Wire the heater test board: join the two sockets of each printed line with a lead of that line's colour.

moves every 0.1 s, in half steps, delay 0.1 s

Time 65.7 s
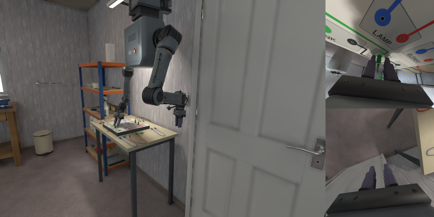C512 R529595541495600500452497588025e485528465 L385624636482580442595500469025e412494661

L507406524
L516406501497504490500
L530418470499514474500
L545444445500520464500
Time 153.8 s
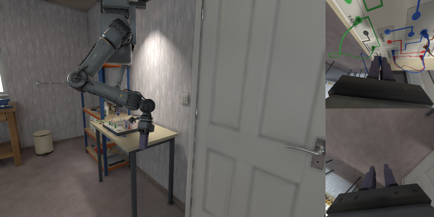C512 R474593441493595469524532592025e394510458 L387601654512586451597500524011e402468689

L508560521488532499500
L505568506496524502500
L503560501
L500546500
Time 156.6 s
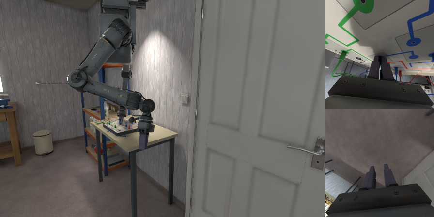C512 R474593441493595469524532592025e394510458 L389627662497578437600501497010e406497674

hold
hold
hold
hold
L504506498
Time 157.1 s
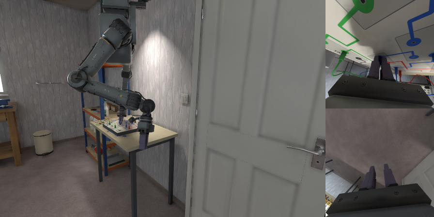C512 R474593441493595469524532592025e394510458 L389627662497578437600501497010e406498674

L502500499
L501498502
hold
L501498502
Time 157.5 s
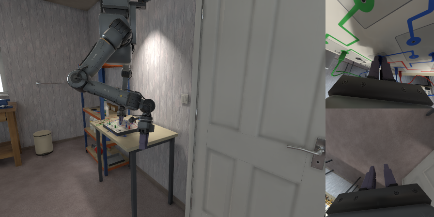C512 R474593441493595469524532592025e394510458 L389627661498579439600500497010e406496675

hold
hold
L501498502499500498515
hold
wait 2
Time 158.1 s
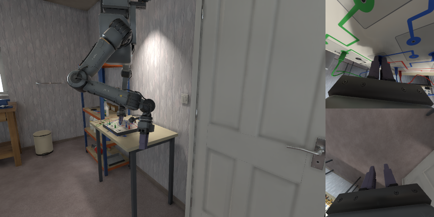C512 R474592441493595469524532592025e394510458 L389627661498579439600500497017e405496675

hold
hold
L501482506
L501450520
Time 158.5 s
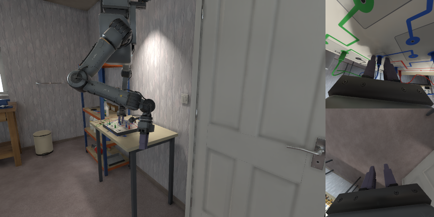C512 R474593441493595469524532592025e394510458 L390626662498579439600499497025e405496675

L502426521
L503416505498502496500
L508430467493504490500
L513454427488508484500e506464517
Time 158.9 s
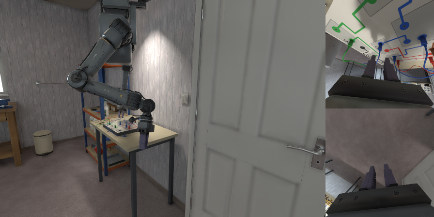C512 R474593441493595469524532592025e394510458 L390610664499579438600497495025e405480685

L515474399485508478500
L517486394487508478500
L514490393488508479500
L519494393489506477500
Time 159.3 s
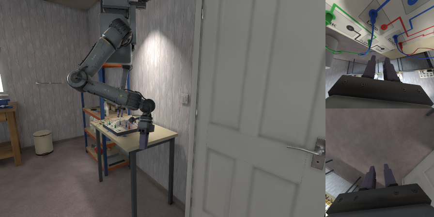C512 R474593441493595469524532592025e394510458 L394604642507572431598481490025e406476687

L520498395489504477500
L520500395489504477500
L524498395490504476500
L524498395492502475500
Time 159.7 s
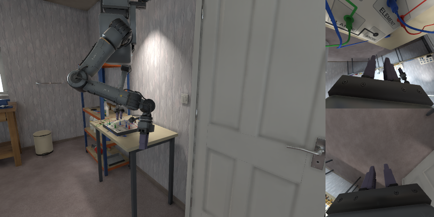C512 R474593441493595469524532592025e394510458 L398604618516564425592463489025e404482683

L523496397492502475500
L525492396492500475500
L530488398494500474500e494542470
L529484399497498475500e495542467
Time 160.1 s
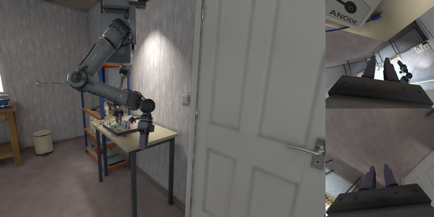C512 R474593441493595469524532592025e394510458 L403603598526556421584447490025e401491677

L534480401497496475500
L534478401497496475500
L537474404498494474500
L541470406500492473500
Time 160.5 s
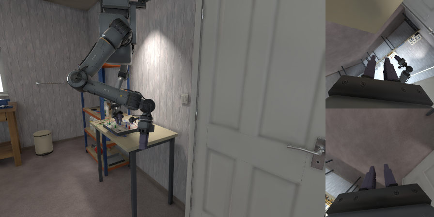C512 R474593441493595469524532592025e394510458 L412598572539546421571429494025e399500669

L543468410500490473500
L544464412502490472500
L550460415505488473500
L554458420506486475500
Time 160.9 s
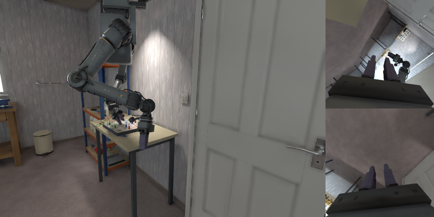C512 R474593441493595469524532592025e394510458 L421590552554537425554416498025e395508658

L558456423507482474500
L561452428512480474500
L566456434517478476500e489532423
L578468442520474477500
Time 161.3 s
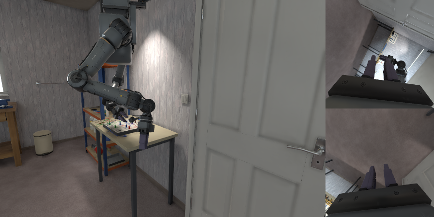C512 R474593441493595469524532592025e394510458 L435580535570531436537407497025e392515644

L584486452524470477500
L584508468529466481500
L577520485532466489500
L564520500530470494500
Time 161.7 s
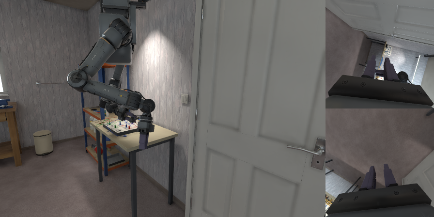C512 R474593441493595469524532592025e394510458 L453579526588529461525404485025e390522622

L541514507521478498500
L516508506
L503502501503498501500
L499500503
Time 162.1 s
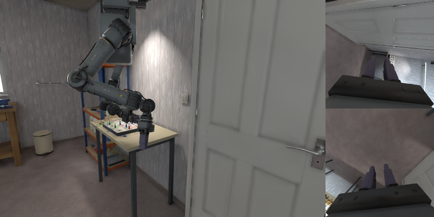C512 R474593441493595469524532592025e394510458 L461581527592532477526407476025e390523607

hold
B503498504
B510492514
B517487522
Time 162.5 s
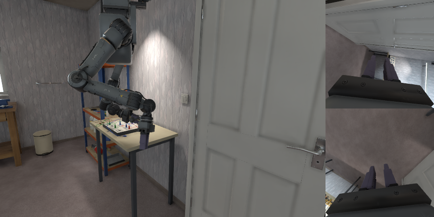C512 R475593441493595469523532592025e395510458 L461581527592532478527407476025e390523607

B516487520
hold
hold
hold
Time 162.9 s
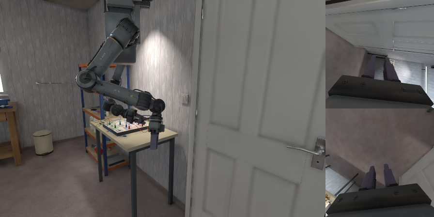C512 R487592440495595468519532593025e406510453 L469581525593532482527407477025e393523601

hold
hold
hold
hold
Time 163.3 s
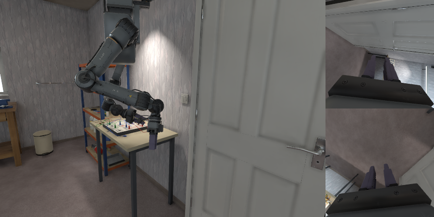C512 R486593440495595468519532593025e405510453 L468581526593532482527407477025e393523602

R500506500e500506500 L500506500e500506500
R500518500e500518500 L500518500e500518500
R500528500e500528500 L500526500e500528500
R500524500e498526501 L500524500e500526500
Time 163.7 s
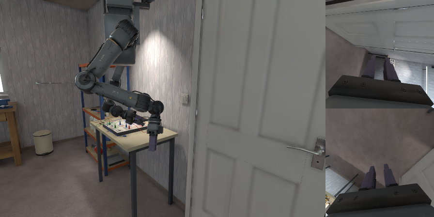C512 R486595440495595468519532593025e405511453 L468583526593532482527407477025e393524602

R500512500e499514503 L500512500e500514500
hold
hold
hold
hold
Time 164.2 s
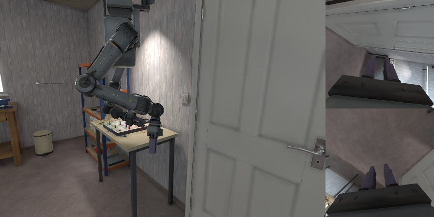C512 R486598440495595468519532593025e405515453 L468586526593532482527407477025e393528602

L484482520513494505500
L464468543526488511500e453480511
L443480559535488516500e424464506
L432500570540490518500e413452500
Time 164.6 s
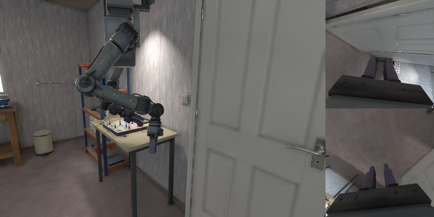C512 R486598440495595468519532593025e405515453 L463582532592539491534412467025e388526603

L427522573541494520500e427452503
L426538571537500521500e445458504
L426544571535504522500e455464511
L423544570533506521500
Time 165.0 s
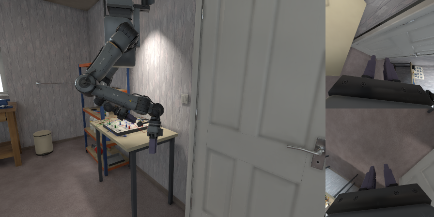C512 R486598440495595468519532593025e405515453 L446588548584553507547432444025e372516604

L422540568531508522500
L423538570531510522500
L423538570529510522500
L423538570528512521500
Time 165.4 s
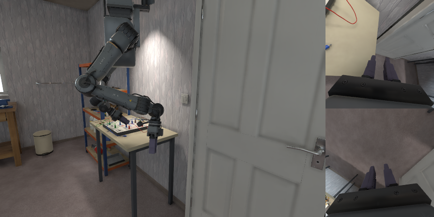C512 R486598440495595468519532593025e405515453 L431596562577562515552454428025e366510610

L427544568526514521500
L430550566524514520500
L436554564521512519500
L443556559519512518500
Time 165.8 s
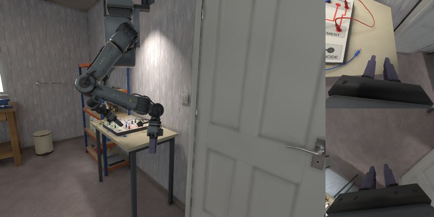C512 R486598440495595468519532593025e405515453 L413607579567571522548480415025e363507616

L453548548515512515500
L463536540512510512500
L471524530508506509500
L479514522507504506500
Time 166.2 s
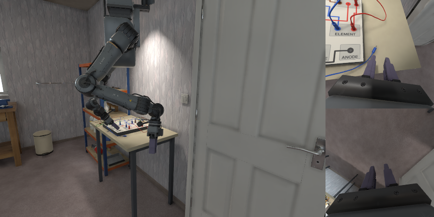C512 R486598440495595468519532593025e405515453 L403617589561575524542495410025e364507618

L484510518506504504500
L487508514504504505500
L492504508
L499500503501500502500
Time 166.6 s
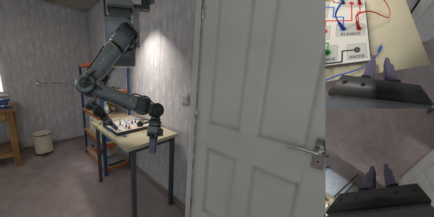C512 R486598440495595468519532593025e405515453 L399619593559576525540500408025e364507619

hold
hold
hold
L533516510502500495505
L563532521504500490500
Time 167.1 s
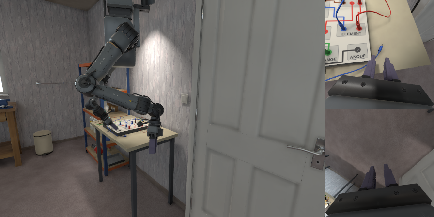C512 R486598440495595468519532593025e405515453 L399619593559577526540500408025e364507619

L573544523508500479500
L563550521512502473500
L540548511510502478500
L519544505505500487500e561536402
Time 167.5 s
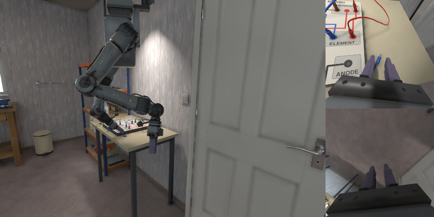C512 R486598441495595468519532593025e405515453 L413628598570565530539500408030e373517609

L503534503e554526423
L496524500e548518449
L496512502e528510473
hold
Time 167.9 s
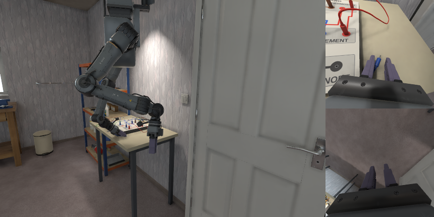C512 R486598440495595468519532593025e405515453 L416635598574560531539500408030e386523592

L496502502
hold
hold
L502500499500500500470
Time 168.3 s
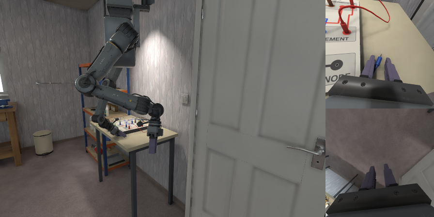C512 R486598440495595468519532593025e405515453 L416636598573560531539500408030e387524590

hold
hold
hold
hold
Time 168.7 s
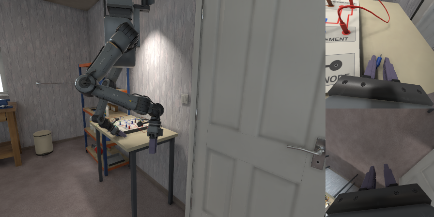C512 R486598440495595468519532593025e405515453 L416636598573560531539500408016e387524590

hold
hold
hold
hold
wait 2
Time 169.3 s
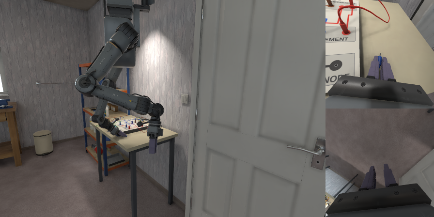C512 R486598440495595468519532593025e405515453 L416636598573560531539500408012e387524590

hold
hold
hold
L502480504e457484547
L500458504
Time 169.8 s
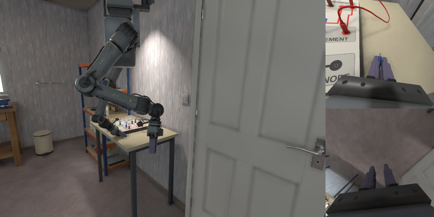C512 R486598440495595468519532593025e405515453 L416636598573560532539500408012e387524590

L490448507499500503500
L498448505497500508500
L502450506493500514500
L501450508492500517500
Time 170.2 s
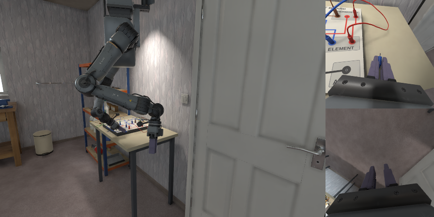C512 R486598440495595468519532593025e405515453 L416625600570565531540501408012e373516610

L502446510489500520500e482458601
L504436514486500528500e504458622
L501428523484498535500e519450631
L501432539482496540500
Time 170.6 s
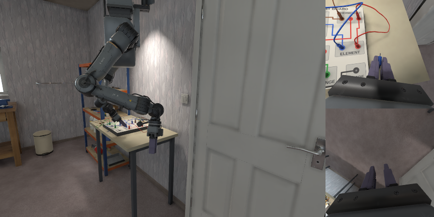C512 R486598440495595468519532593025e405515453 L415611603555580524540500408012e369507634

L500440550479496544500
L500452565478496544500
L498464577479496542500
L498476581481496538500
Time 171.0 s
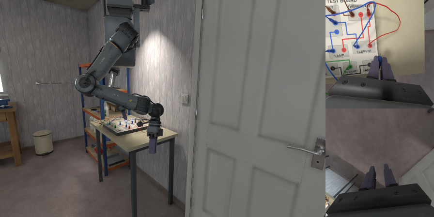C512 R486598440495595468519532593025e405515453 L415599615525596511543500410012e378491663

L493486581484496533500
L492494584483496531500
L492498588482494534500
L491498595481494538500
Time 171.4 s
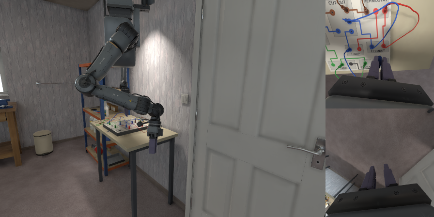C512 R486598440495595468519532593025e405515453 L414596631504600501544499410012e398470684

L490500600480494541500
L492502599478492544500
L497504590476490547500
L501508580474490546500e507572486
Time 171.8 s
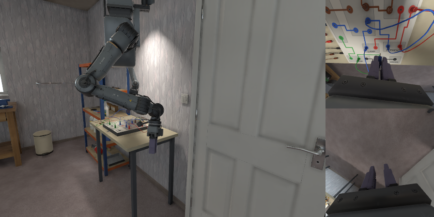C512 R486598441495595468519532593025e405515453 L411596655470594484548500412012e408462688

L501522565476488541500
L501538549479488533500
L499566524486490519500e538608462
L502588506
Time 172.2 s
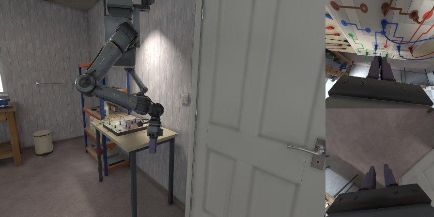C512 R486598441495595468519532593025e405515453 L411602669448579466555500416012e411481684

L504580498
L503560497
L502542499
L502528499
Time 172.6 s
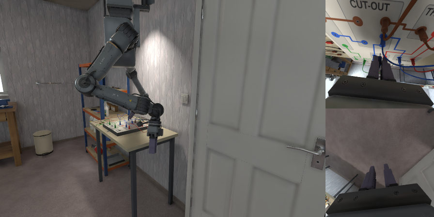C512 R486598440495595468519532593025e405515453 L411617669448578465556500417012e418498676

L502514499
hold
hold
hold
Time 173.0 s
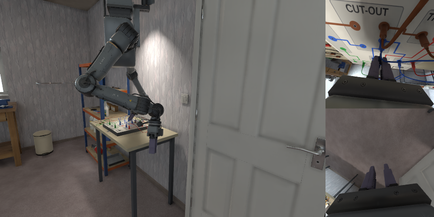C512 R486598440495595468519532593025e405515453 L411620669448578465556500417012e420501673

L500502500
hold
L500500500
hold
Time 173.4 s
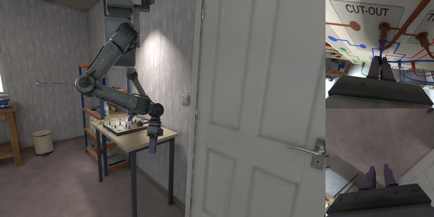C512 R486598440495595468519532593025e405515453 L411620669448578465556500417012e420501673

hold
hold
hold
hold
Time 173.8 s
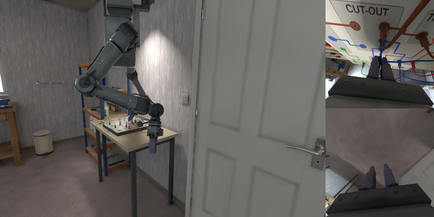C512 R486598440495595468519532593025e405515453 L411620669448578465556500417012e420501673

hold
hold
hold
L502510499
